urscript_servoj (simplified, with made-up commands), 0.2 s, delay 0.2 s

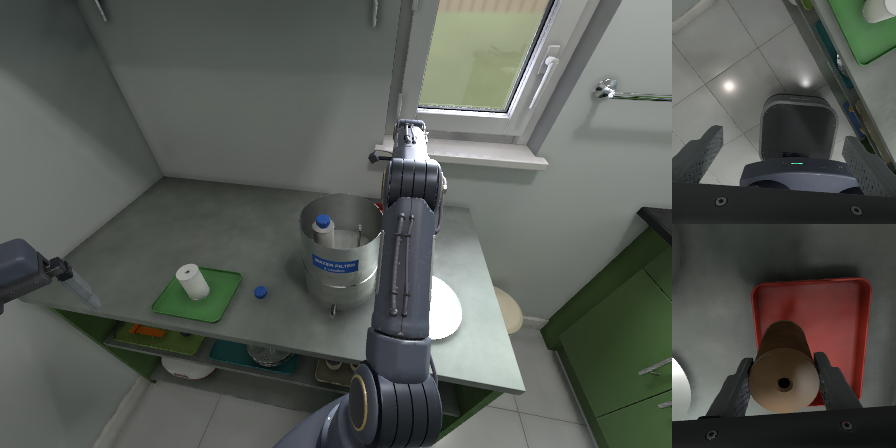R joints 36 37 -25 46 3 84 -94, 403 -661 138, 0 0 -100, 63 -78 -1, 54. L joints -27 18 2 75 -18 96 28, 429 121 312, 0 0 -100, 0 -100 0, 110. Torso joints 412. Base. Head -43 42. Camera 34 -59 652, 55 -50 -67, -68 -74 0
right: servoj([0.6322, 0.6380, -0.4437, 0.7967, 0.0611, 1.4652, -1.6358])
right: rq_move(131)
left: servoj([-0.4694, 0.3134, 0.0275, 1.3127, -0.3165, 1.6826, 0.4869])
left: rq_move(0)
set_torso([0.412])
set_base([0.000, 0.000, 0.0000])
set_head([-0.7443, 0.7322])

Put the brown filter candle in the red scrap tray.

right: servoj([0.6524, 0.6765, -0.4306, 0.8871, 0.0682, 1.3325, -1.6422])
right: rq_move(157)
set_base([0.000, 0.000, 0.0005])
